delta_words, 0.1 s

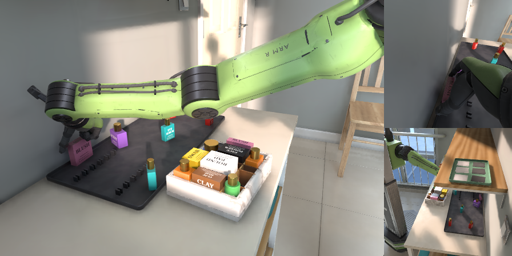R -318 346 687, -45 87 21, 43 0 90, 56, tips 15 -2 124, 15 95 125, 6 43 74, -10 40 66. Base. Camera 1189, -1 41 91, 100 1 0

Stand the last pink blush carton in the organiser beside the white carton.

R down 1 tipaway 0 close 5t500505500i500495500m500500499r500500500 B500500500
